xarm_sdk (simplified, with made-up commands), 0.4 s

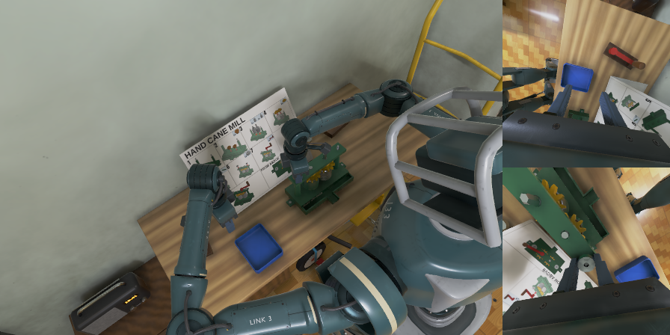R 437 51 153, 1 0 -100, -91 41 -1, 29. L 399 330 256, 0 0 -100, 100 3 0, 52. Base. Camera -23 404 1053, 53 -23 -82, -57 -81 -14
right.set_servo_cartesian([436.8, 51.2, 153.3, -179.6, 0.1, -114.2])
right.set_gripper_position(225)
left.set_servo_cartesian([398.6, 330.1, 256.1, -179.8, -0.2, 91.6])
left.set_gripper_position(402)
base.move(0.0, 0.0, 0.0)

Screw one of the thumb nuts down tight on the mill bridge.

right.set_servo_cartesian([437.3, 52.1, 153.3, -179.7, 0.1, -149.3])
right.set_gripper_position(163)
